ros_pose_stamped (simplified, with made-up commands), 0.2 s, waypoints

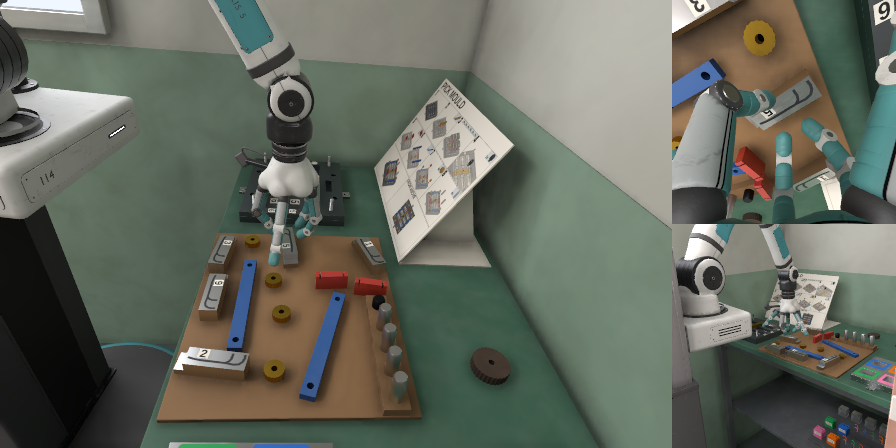R 488 99 63, 0 0 -100, 96 29 0, 37, tips 0 -27 146, 112 -36 129, 15 22 147, -15 21 146, -112 -36 130. Base. Camera 601 -517 502, -3 83 -56, 99 9 8
pose: {position: {x: 0.4880, y: 0.0994, z: 0.0634}, orientation: {x: -0.597, y: -0.802, z: 0.000, w: 0.000}}
gripper: {position: 0.0371}
thumb: {thumb_x: 0.0000, thumb_y: -0.0269, thumb_z: 0.1462}
index: {index_x: 0.1124, index_y: -0.0363, index_z: 0.1293}
middle: {middle_x: 0.0153, middle_y: 0.0216, middle_z: 0.1468}
ring: {ring_x: -0.0154, ring_y: 0.0213, ring_z: 0.1462}
little: {little_x: -0.1116, little_y: -0.0361, little_z: 0.1304}
base: {forward: 0.0000, left: 0.0000, turn_left: 0.000}

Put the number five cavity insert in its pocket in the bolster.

pose: {position: {x: 0.4876, y: 0.0995, z: 0.0616}, orientation: {x: -0.595, y: -0.804, z: 0.000, w: 0.000}}
gripper: {position: 0.0368}
thumb: {thumb_x: 0.0000, thumb_y: -0.0270, thumb_z: 0.1462}
index: {index_x: 0.1120, index_y: -0.0361, index_z: 0.1290}
middle: {middle_x: 0.0154, middle_y: 0.0212, middle_z: 0.1467}
ring: {ring_x: -0.0154, ring_y: 0.0214, ring_z: 0.1462}
little: {little_x: -0.1130, little_y: -0.0366, little_z: 0.1288}
base: {forward: -0.0002, left: 0.0000, turn_left: 0.000}
